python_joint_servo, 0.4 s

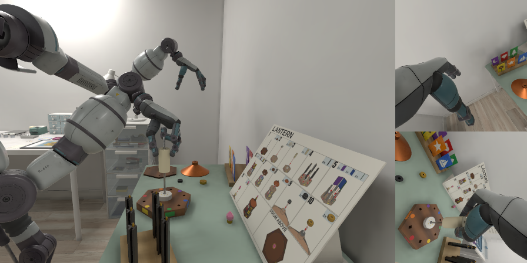R joints 35 0 -34 118 -38 -109 1, 602 -69 186, 1 -56 -83, 100 1 0, 17, tips 21 32 153, 23 82 154, 9 56 78. L joints 55 57 -8 103 56 -91 15, 701 502 398, 0 0 -100, -100 0 0, 119, tips 21 14 152, 30 -130 154, 6 -130 154. Torso joints 521. Base. Camera 657 -726 371, 7 98 -18, 100 -7 2
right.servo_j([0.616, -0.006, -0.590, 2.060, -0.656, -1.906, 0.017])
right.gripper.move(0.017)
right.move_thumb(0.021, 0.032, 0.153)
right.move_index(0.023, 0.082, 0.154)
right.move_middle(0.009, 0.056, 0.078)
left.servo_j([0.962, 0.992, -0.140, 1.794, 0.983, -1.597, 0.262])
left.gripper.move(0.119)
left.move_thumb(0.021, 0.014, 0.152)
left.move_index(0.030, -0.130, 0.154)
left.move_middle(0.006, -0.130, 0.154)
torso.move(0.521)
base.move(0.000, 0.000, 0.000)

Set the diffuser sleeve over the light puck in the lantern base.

right.servo_j([0.555, 0.043, -0.620, 2.001, -0.631, -1.811, 0.128])
right.gripper.move(0.001)
right.move_thumb(0.023, 0.047, 0.149)
right.move_index(0.025, 0.067, 0.150)
right.move_middle(0.009, 0.056, 0.079)
left.servo_j([0.961, 0.993, -0.139, 1.794, 0.984, -1.596, 0.261])
